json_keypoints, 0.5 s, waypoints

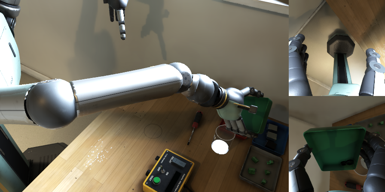R 875 -378 217, 81 -7 -58, -49 -62 -62, 104, tips 0 -64 145, 23 57 147, 0 58 147, -23 58 146. L 548 114 295, 0 0 -100, 0 -100 0, 126, tips 0 76 145, 23 -74 147, 0 -74 147, -23 -74 147. Camera 452 -773 776, 15 69 -70, 98 -22 -1
{"right": {"points": [777.1, -369.8, 286.0, 905.0, -339.2, 255.2, 844.6, -415.9, 178.5], "thumb": [0.0, -64.1, 145.1], "index": [23.0, 57.5, 146.8], "middle": [0.0, 57.8, 146.6], "ring": [-23.0, 58.2, 146.3]}, "left": {"points": [548.7, 113.4, 415.1, 548.4, 40.6, 294.9, 548.3, 186.7, 295.3], "thumb": [0.0, 75.7, 144.9], "index": [23.0, -74.0, 146.6], "middle": [0.0, -74.0, 146.6], "ring": [-23.0, -74.0, 146.6]}}

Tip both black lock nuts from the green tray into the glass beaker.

{"right": {"points": [782.3, -370.9, 279.5, 908.7, -344.2, 253.2, 861.4, -412.7, 182.7], "thumb": [0.0, -50.0, 146.8], "index": [23.0, 50.0, 147.6], "middle": [0.0, 50.3, 147.7], "ring": [-23.0, 50.7, 147.7]}, "left": {"points": [548.3, 113.5, 415.3, 548.1, 40.8, 295.1, 548.0, 186.9, 295.5]}}
